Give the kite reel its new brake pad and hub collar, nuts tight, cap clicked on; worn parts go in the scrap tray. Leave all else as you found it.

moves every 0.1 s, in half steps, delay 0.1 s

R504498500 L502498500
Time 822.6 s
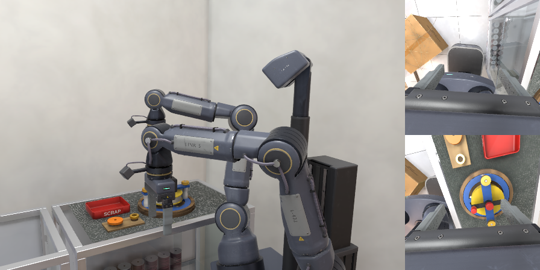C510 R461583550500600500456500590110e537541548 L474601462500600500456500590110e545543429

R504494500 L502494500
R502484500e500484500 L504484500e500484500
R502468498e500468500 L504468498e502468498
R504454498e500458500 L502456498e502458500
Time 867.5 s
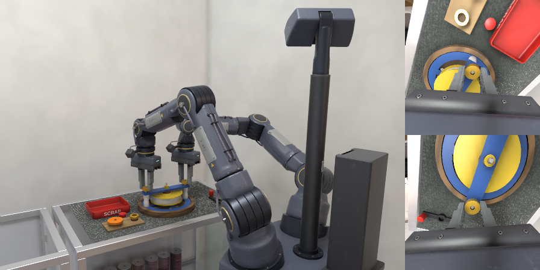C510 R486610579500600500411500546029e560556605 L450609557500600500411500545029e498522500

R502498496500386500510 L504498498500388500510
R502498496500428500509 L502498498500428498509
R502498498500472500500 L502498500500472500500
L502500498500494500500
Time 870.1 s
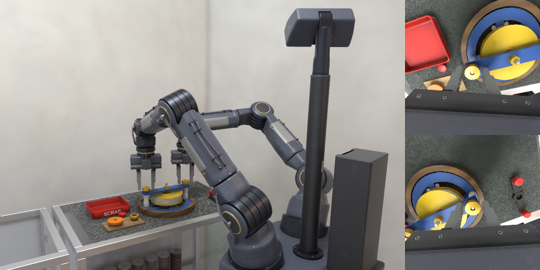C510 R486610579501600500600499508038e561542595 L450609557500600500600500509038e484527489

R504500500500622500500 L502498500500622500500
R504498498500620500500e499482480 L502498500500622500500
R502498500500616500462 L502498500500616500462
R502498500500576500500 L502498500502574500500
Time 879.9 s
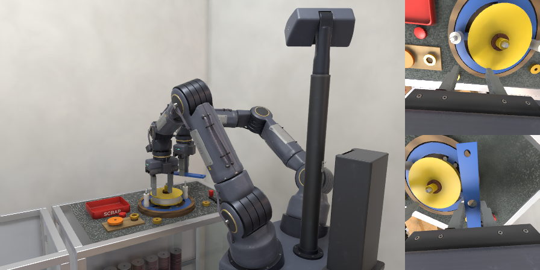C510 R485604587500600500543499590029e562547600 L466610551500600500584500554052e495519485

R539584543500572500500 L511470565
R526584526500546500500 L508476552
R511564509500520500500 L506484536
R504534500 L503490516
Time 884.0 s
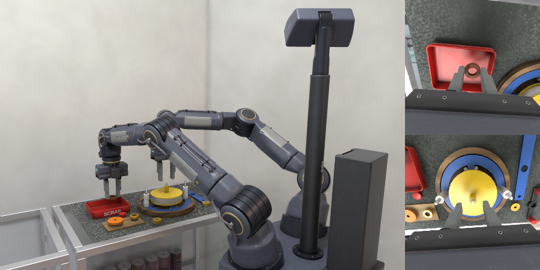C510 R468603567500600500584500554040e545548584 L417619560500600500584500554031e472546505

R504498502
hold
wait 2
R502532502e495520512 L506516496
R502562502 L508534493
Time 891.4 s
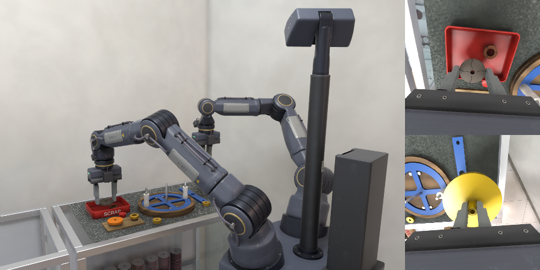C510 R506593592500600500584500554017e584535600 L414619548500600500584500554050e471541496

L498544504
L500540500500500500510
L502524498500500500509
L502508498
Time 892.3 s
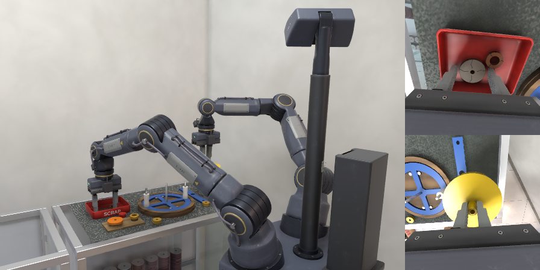C510 R506593592500600500584500554017e584535600 L414629549500600500584500554059e469545498

L504478496500500500512
L514452477
L531434452
L550442416
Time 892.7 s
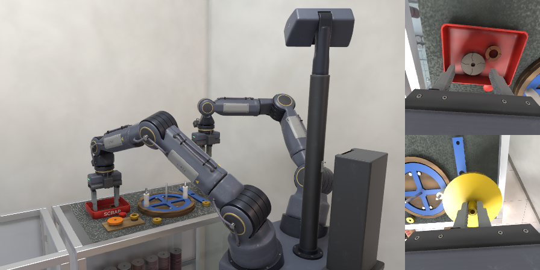C510 R506593592500600500584500554017e584535600 L415623546500600500584500554072e470542496

L565468393
L559490400500500500500
L547498421
L527500458
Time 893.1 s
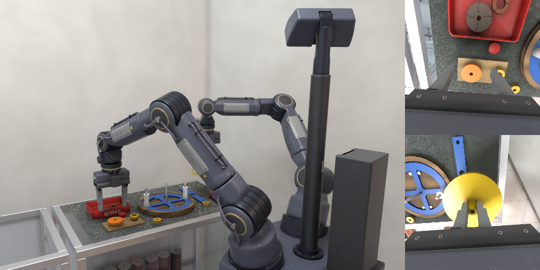C510 R506593592500600500584500554017e584535600 L427617526500600500584500554071e480527480

L509500487
hold
hold
L504524498
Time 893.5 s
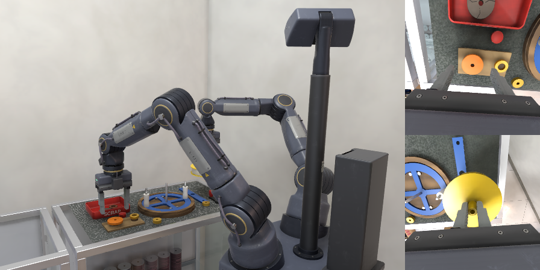C510 R506593592500600500584500554017e584535600 L429617523500600500584500554071e483525476

L506548498
L504546498
L502528500500500500460
L502510500500500500460
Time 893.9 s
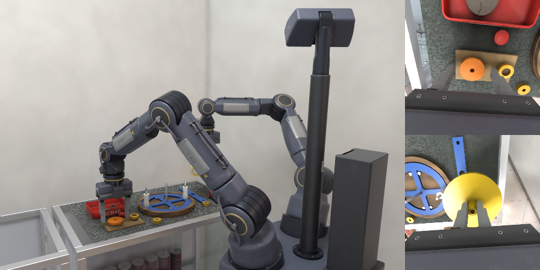C510 R506593592500600500584500554017e584535600 L429625522500600500584500554071e481527477

L502502498500500500460
hold
hold
L502498500500500500460
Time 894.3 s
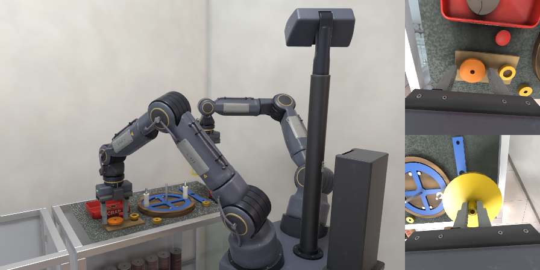C510 R506593592500600500584500554017e584535600 L429626522500600500584500554053e480527478

L502498500500500500490
L502498500500500500490
L502498500500500502490
L502492500
L504480500
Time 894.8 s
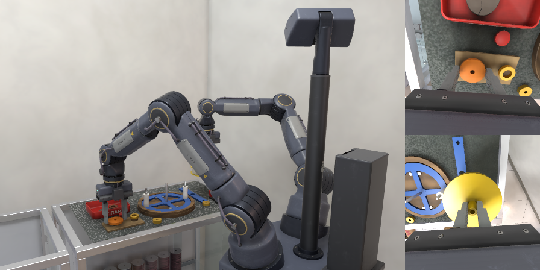C510 R506593592500600500584500554017e584535600 L429626522500600500584500554051e480527478

L511450507
L519424521
L541420543
L561434568
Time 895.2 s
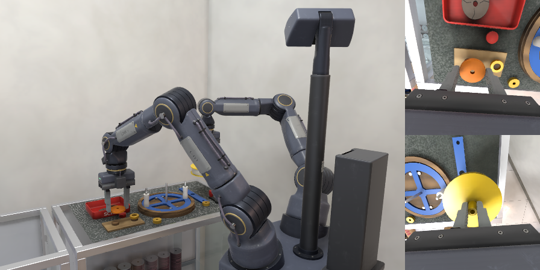C510 R506593592500600500584500554017e584535600 L432614525499600500584501554050e484524476

L574456583
L580472591
L582482590
L585484592
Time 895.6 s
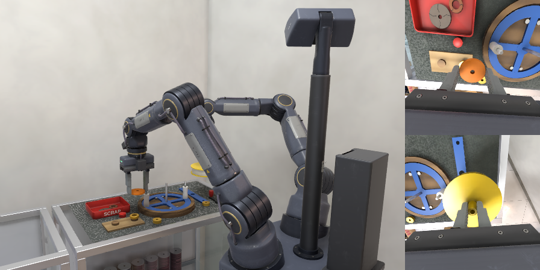C510 R506593592500600500584500554017e584535600 L447606543499600500584501554050e489521481

L582486590
L576486587
L565488574
L548490551
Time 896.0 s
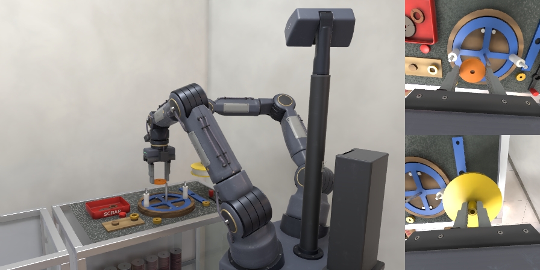C510 R506593592500600500584500554017e584535600 L464603563499600499584501554050e492522492

L526494526
hold
hold
hold
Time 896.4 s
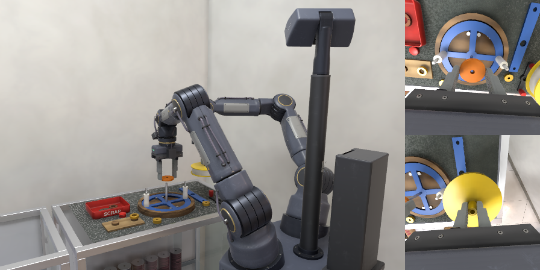C510 R506593592500600500584500554017e584535600 L468602568500600500584501554050e494523496

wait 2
L500498496
hold
L500500496
hold
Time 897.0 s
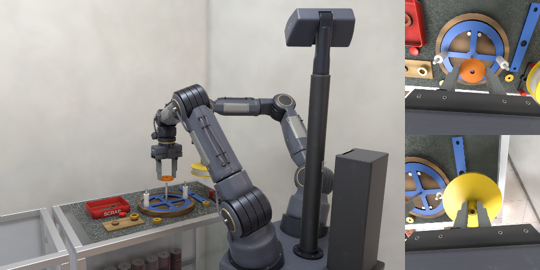C510 R506593592500600500584500554017e584535600 L468602568500600500584500554050e494523496

hold
L500508498
L498516496
L498518496
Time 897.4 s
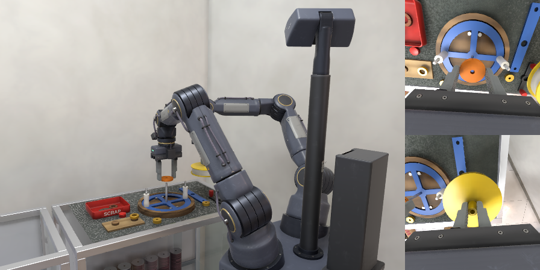C510 R506593592500600500584500554017e584535600 L468603568500600500584500554050e494523496

L500512498
L500508498
L500508498502500500500
hold
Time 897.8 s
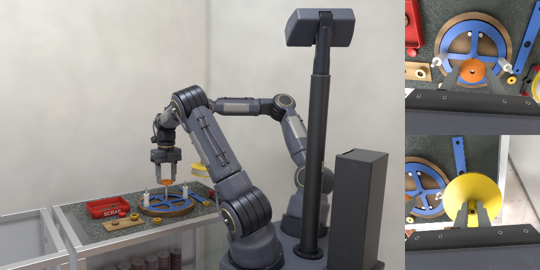C510 R506593592500600500584500554017e584535600 L468606567500600500584500554050e493523497

L500502498500500500500
hold
hold
L500534498
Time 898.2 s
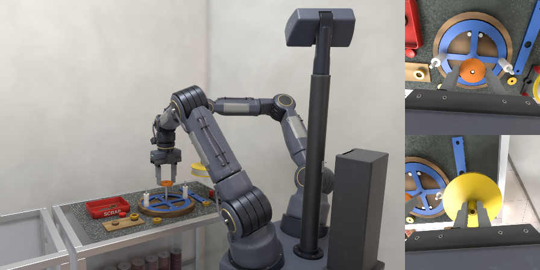C510 R506593592500600500584500554017e584535600 L468607567500600500584500554050e493524497

L500568498
L500586498
L500576496500500500515
L500546496
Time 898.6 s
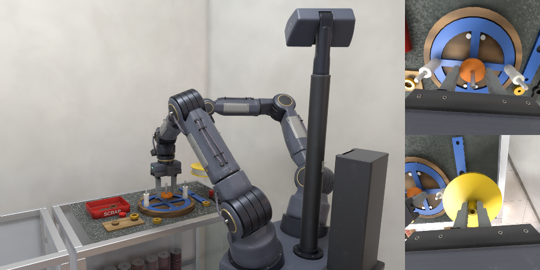C510 R506593592500600500584500554017e584535600 L468621567500600500584500554050e491526500

hold
hold
L502498498
hold
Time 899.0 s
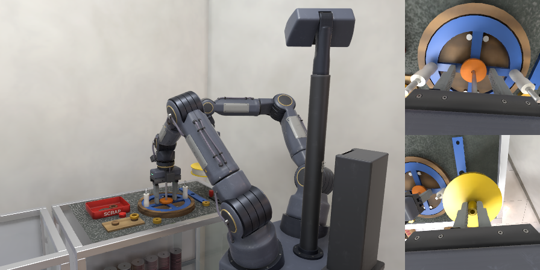C510 R506593592500600500584500554017e584535600 L467625567500600500584500554065e489528502

L502496500
L502484500
L502466498
L502430496
R498498496 L497398492500500500486
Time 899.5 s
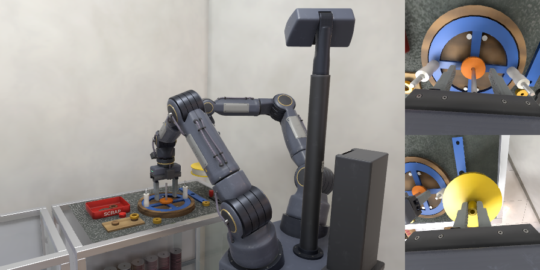C510 R506593592500600500584500554017e584535600 L467620567500600500584500554065e490527501

R475498482 L482398469
R445498466 L462424443
R410498448 L442476416500500500500
R391498437e385534468 L433526402
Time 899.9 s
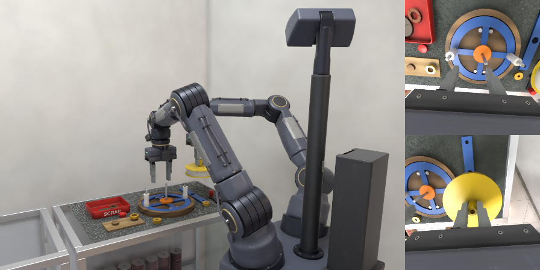C510 R498593588500600500584500554017e578536599 L462602559500600500584500554051e493522492

R383498432e376542452 L429554397
R385498434 L431560399
R404498445 L446550416
R429496457 L461536437
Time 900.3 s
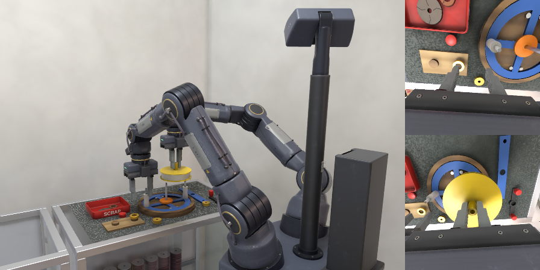C510 R474593574501600500584499554017e553544589 L447613538501600500584500554051e489521481

R466496478 L482518467
L495506488
R504498504
hold
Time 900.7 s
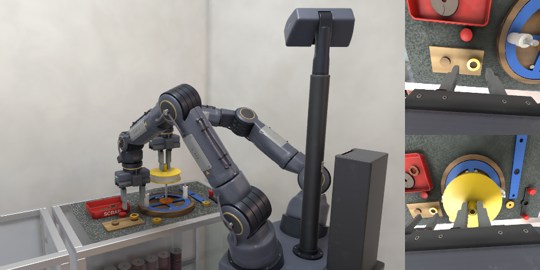C510 R466593570500600500584500554017e543548581 L443617532500600500584500554051e488522478

L502498500
hold
R502496500
L504498502
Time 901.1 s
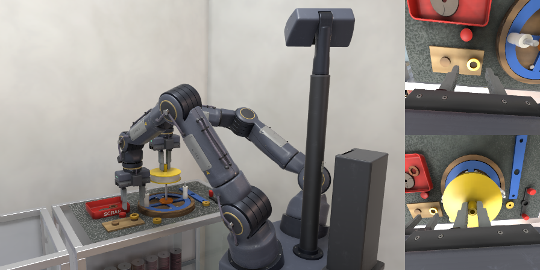C510 R466594570500600500584500554017e543548581 L443617532500600500584500554051e488522478

hold
hold
hold
R509502491 L504502500
R515506485 L504510500
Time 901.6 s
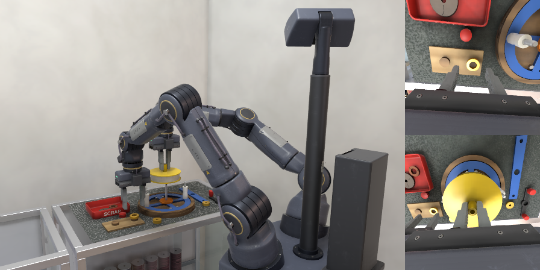C510 R466593570500600500584500554017e543548581 L443617532500600500584500554051e487522478

R511508489 L504516500
R506508496 L504520500
R504510498 L504524500
R504510500 L504524500
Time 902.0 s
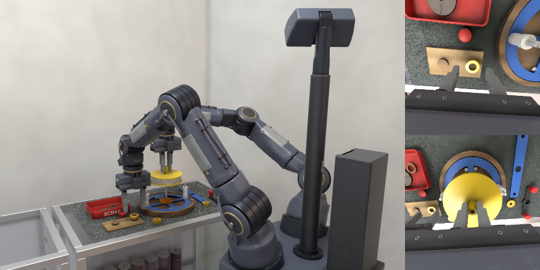C510 R468595568500600500584500554017e544547582 L443620532500600500584500554051e487523479

R504508500 L504522500
R502506500 L502518498
R502504500 L502510498
hold
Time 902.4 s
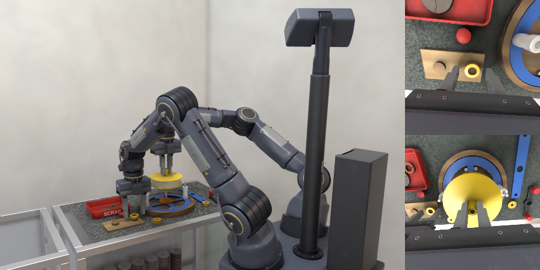C510 R468598568500600500584500554017e544547582 L443625532500600500584500554051e485524481

hold
R504496500
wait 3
R506496502
hold
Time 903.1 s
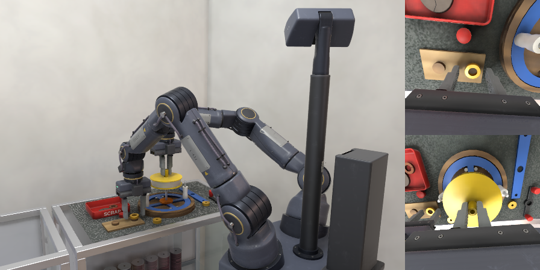C510 R468598568500600500584500554017e544548583 L443626532500600500584500554051e485524481

hold
R502498500500502500500
hold
R504514500
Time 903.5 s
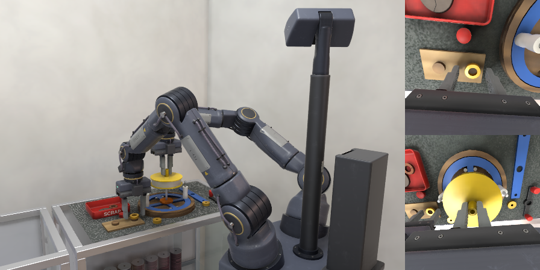C510 R468598568500600500584500554017e545547583 L443626532500600500584500554051e485524481

R504544500e499520518
R504566500e498528524
R502572500
R504556498500500500524 L502498500500500500460
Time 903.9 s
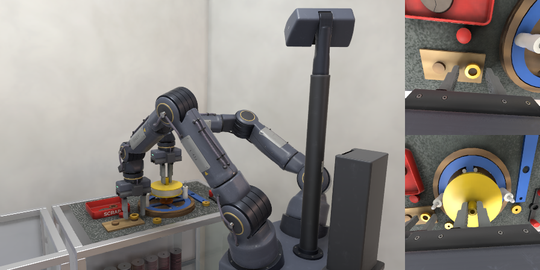C510 R468608568500600500584500554017e544550586 L443626532500600500584500554051e485524481

R504528500 L502498500500500500460
L504498500500500500460
L504498500500500500460
L502498500500500500468
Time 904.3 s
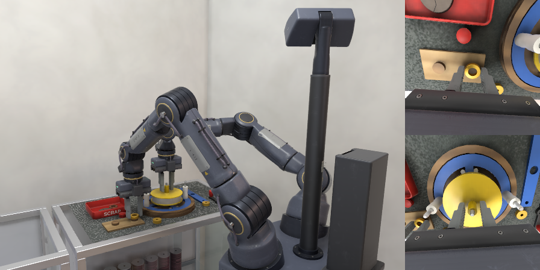C510 R468614568500600500585500553036e544553587 L444626532500600500584500554031e485524481

hold
R504484500500500500510 L502496500
R506456504 L504488500
R517442517 L513468515
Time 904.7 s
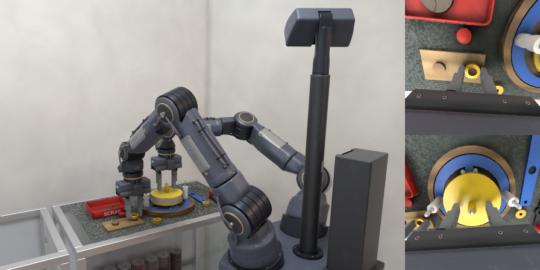C510 R468612568500600500585500553051e544552587 L443626532501600500584500554030e485524481

R539444537 L531444540
R558480560e555484546 L551430569e519492513
R569522575e566496562 L567428592
R576556583e573504567 L573430605
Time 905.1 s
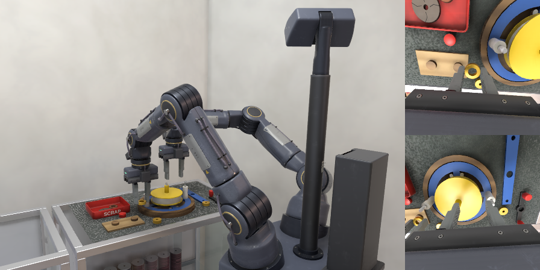C510 R477605577500600500585500553051e552547591 L451614542500600500584500554030e488522481

R574566579e570508559 L576436607
R567562570 L569452593
R554550554 L555476574
R534530534 L533494544
